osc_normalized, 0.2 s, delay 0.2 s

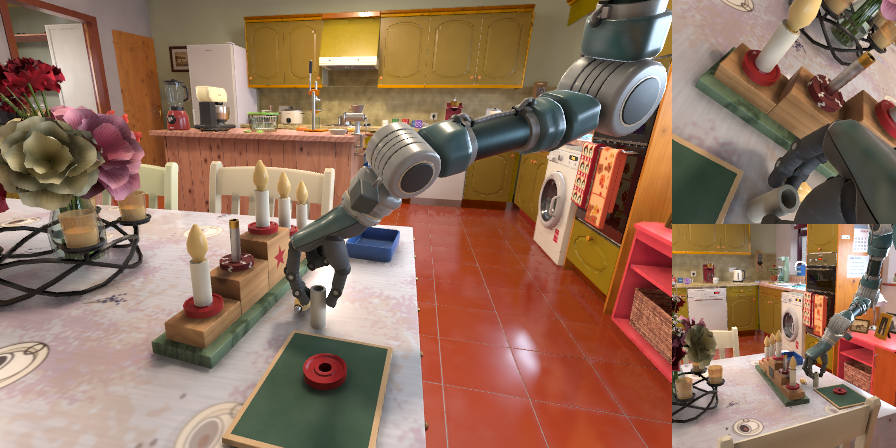R 393 -158 50, 0 1 -100, 98 -21 0, 22, tips 14 26 124, 24 62 125, 6 64 125, -10 43 56, -22 42 51. Base. Camera 314 284 297, 12 -95 -30, -99 -13 2

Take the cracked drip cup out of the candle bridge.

[0.009, -0.006, 0.145, 0.000, 0.000, 0.000, -0.42, 0.006, -0.070, 0.000, 0.000, 0.069, 0.001, 0.000, 0.073, -0.003, 0.000, -0.007, 0.018, 0.005, -0.012, 0.022, 0.000, 0.000, 0.000]
